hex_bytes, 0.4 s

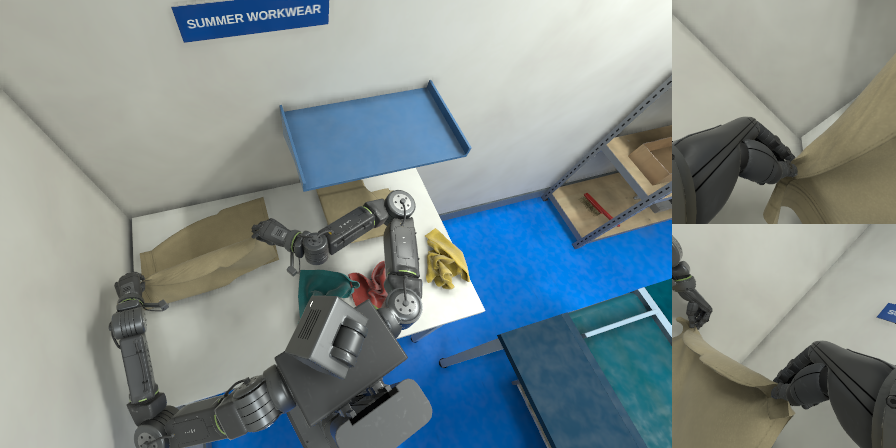R -182 950 452, -59 76 27, -69 -65 32, 0, tips 14 35 105, 18 47 107, 5 47 106, -11 39 102, -23 39 92. L -534 1050 338, -18 91 36, 41 41 -82, 0, tips 13 -33 105, 18 -45 106, 4 -44 106, -11 -39 103, -24 -40 92. Base. Camera 1214, 5 88 47, 100 -6 0

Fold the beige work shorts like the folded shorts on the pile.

8487E77C080A8177D8FFF8008008008008008008008008008008008008008008007F98117EF800800800FFF800800800800800800800800800800800800800800800800800800
